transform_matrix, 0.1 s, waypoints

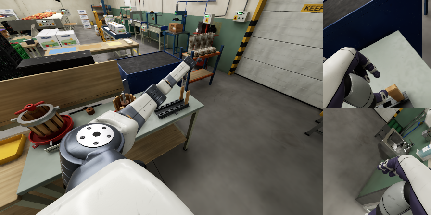R 492 -426 548, 0 0 -100, 100 0 0, 96, tips 15 -12 123, 21 106 124, 4 106 125, -13 107 122, -28 104 102. L 731 554 203, 23 -5 -97, -18 -98 1, 15, tips 15 -26 124, 15 -68 125, 7 -44 74, -10 -40 66, -22 -39 60. Head 50 43. Camera 105 63 648, 48 56 -68, 76 -65 0
right matrix: 0.000 1.000 0.000 0.492 1.000 0.000 -0.001 -0.426 -0.001 0.000 -1.000 0.548; gripper: 0.096; thumb: 0.015 -0.012 0.123; index: 0.021 0.106 0.124; middle: 0.004 0.106 0.125; ring: -0.013 0.107 0.122; little: -0.028 0.104 0.102
left matrix: 0.956 -0.181 0.231 0.731 -0.175 -0.983 -0.048 0.554 0.235 0.005 -0.972 0.203; gripper: 0.015; thumb: 0.015 -0.026 0.124; index: 0.015 -0.068 0.125; middle: 0.007 -0.044 0.074; ring: -0.010 -0.040 0.066; little: -0.022 -0.039 0.060
head: 0.865 0.742

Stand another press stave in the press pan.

right matrix: -0.003 1.000 0.000 0.491 1.000 0.003 0.000 -0.426 0.000 0.000 -1.000 0.548
left matrix: 0.958 -0.162 0.236 0.740 -0.158 -0.987 -0.038 0.550 0.239 0.000 -0.971 0.180; thumb: 0.015 -0.025 0.124; index: 0.015 -0.069 0.125; little: -0.021 -0.039 0.060
head: 0.863 0.742
